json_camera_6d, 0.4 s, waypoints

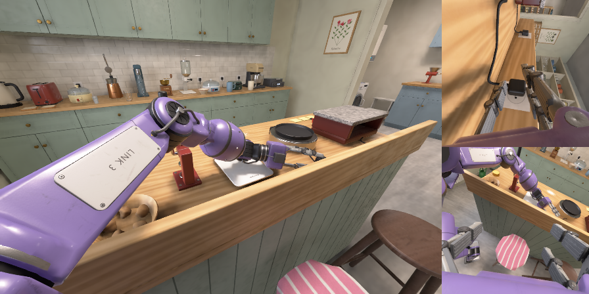R 307 46 42, -49 26 83, 74 -39 55, 128. L 332 47 587, 99 14 -5, 13 -97 -18, 39. Head 19 29. Camera 390, 0 -88 -48
{"right": {"position": [0.307, 0.046, 0.042], "rotation": [-0.466, -0.885, 0.001, 0.737, -0.387, 0.554], "gripper": 0.128}, "left": {"position": [0.332, 0.047, 0.587], "rotation": [0.070, -0.175, 0.982, 0.133, -0.974, -0.183], "gripper": 0.039}, "head": [0.331, 0.500]}

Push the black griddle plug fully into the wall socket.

{"right": {"position": [0.307, 0.046, 0.042], "rotation": [-0.466, -0.885, 0.001, 0.737, -0.387, 0.554], "gripper": 0.128}, "left": {"position": [0.339, 0.051, 0.578], "rotation": [0.076, -0.184, 0.980, 0.116, -0.974, -0.192], "gripper": 0.001}, "head": [0.329, 0.500]}
